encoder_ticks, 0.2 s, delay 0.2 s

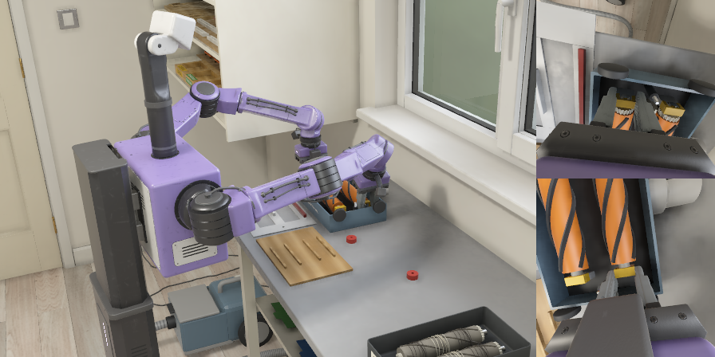R joints 96 -1 65 39 -29 -77 -30, 651 30 57, 5 35 -94, 99 -13 1, 31. L joints 110 37 54 74 -42 -86 -44, 602 273 59, 0 0 -100, 99 -12 0, 31. Torso joints 671. Base. Camera -384 -1545 964, 38 84 -40, 90 -44 -6
3137,2042,2790,2495,1718,1172,1711,31,3304,2470,2658,2893,1570,1066,1552,31,671,0,0,2048

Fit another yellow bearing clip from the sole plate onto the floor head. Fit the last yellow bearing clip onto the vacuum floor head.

3141,2037,2787,2491,1721,1159,1721,17,3306,2473,2661,2896,1571,1059,1555,17,672,0,0,2048
